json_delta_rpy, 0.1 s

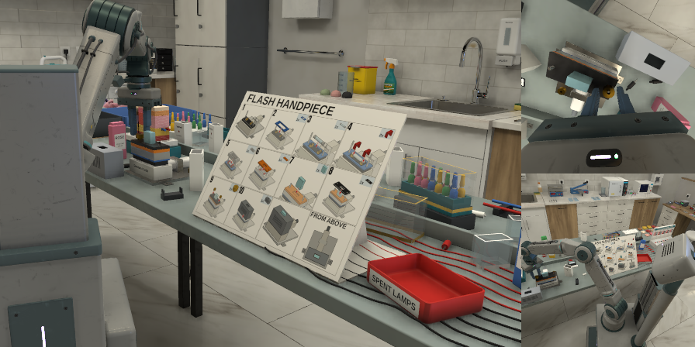R 575 -236 120, -1 0 -100, 65 76 0, 32. Base. Camera -893 -51 384, 91 -34 -25, -34 -94 2

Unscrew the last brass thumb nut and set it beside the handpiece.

{"arm": {"rotation": {"roll": -0.2, "pitch": 0.1, "yaw": -13.0}}}
